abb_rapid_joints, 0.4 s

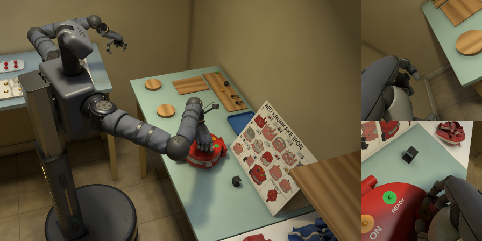R joints 81 64 -89 109 61 -114 142, 461 -416 75, 1 0 -100, -18 -98 0, 12, tips 17 28 106, 17 66 108, 6 45 63, -10 43 56, -22 42 51. L joints 124 94 -112 120 83 -66 18, 452 402 184, 0 0 -100, -98 18 0, 42, tips 15 -7 118, 15 -86 120, 7 -43 74, -10 -40 66, -21 -39 59. Torso joints 685. Base. Camera -355 -1297 1295, 45 60 -66, 82 -58 4
T_ROB_R: MoveAbsJ [80.9,64.3,-88.7,108.8,61.3,-114.5,141.5], vmax, fine, tool0;
T_ROB_R: g_MoveTo 12.0;
T_ROB_R: Set_thumb [16.9,28.2,106.3];
T_ROB_R: Set_index [17.4,65.6,107.9];
T_ROB_R: Set_middle [6.2,44.7,62.8];
T_ROB_R: Set_ring [-10.1,42.6,55.9];
T_ROB_R: Set_little [-21.9,41.7,50.6];
T_ROB_L: MoveAbsJ [123.9,93.9,-112.1,120.1,83.0,-65.6,17.9], vmax, fine, tool0;
T_ROB_L: g_MoveTo 42.2;
T_ROB_L: Set_thumb [15.4,-7.4,118.4];
T_ROB_L: Set_index [15.4,-85.9,119.7];
T_ROB_L: Set_middle [6.7,-43.5,74.1];
T_ROB_L: Set_ring [-9.7,-40.2,65.6];
T_ROB_L: Set_little [-21.4,-39.3,59.2];
Set_torso [685.2];
Set_base [0.0,0.0,0.0];

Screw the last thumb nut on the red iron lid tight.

T_ROB_R: MoveAbsJ [80.8,63.9,-88.5,108.1,62.2,-115.1,142.4], vmax, fine, tool0;
T_ROB_R: g_MoveTo 18.4;
T_ROB_R: Set_thumb [16.9,24.4,106.5];
T_ROB_R: Set_index [17.3,68.8,108.2];
T_ROB_R: Set_middle [6.2,44.8,62.7];
T_ROB_R: Set_ring [-10.2,42.8,55.7];
T_ROB_R: Set_little [-21.1,40.9,51.3];
T_ROB_L: MoveAbsJ [123.8,93.8,-112.1,120.0,83.1,-65.6,17.9], vmax, fine, tool0;
T_ROB_L: g_MoveTo 42.3;
T_ROB_L: Set_thumb [15.4,-7.4,118.3];
T_ROB_L: Set_middle [6.7,-43.5,74.2];
T_ROB_L: Set_ring [-9.7,-40.2,65.4];
T_ROB_L: Set_little [-21.2,-39.3,58.9];
Set_base [0.1,0.0,0.0];
